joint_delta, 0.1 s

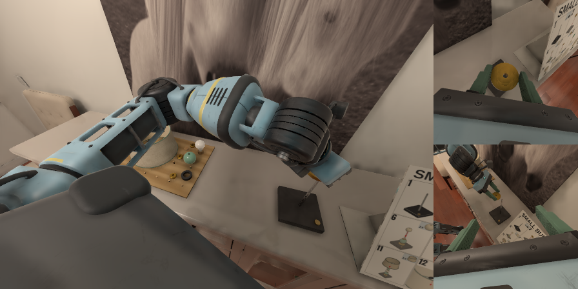R joints 98 59 -18 107 -63 94 -27, 406 -276 467, 36 75 -56, 93 -22 31, 110. L joints 114 25 -82 120 -122 77 66, 475 -21 237, 59 -37 -72, -54 -84 0, 52. Torso joints 461. Base. Head 35 41. Camera 147 49 507, 62 44 -65, 58 -81 0

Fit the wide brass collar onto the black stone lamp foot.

R500500500501500500500500 L494480497452495484476490 B500500500
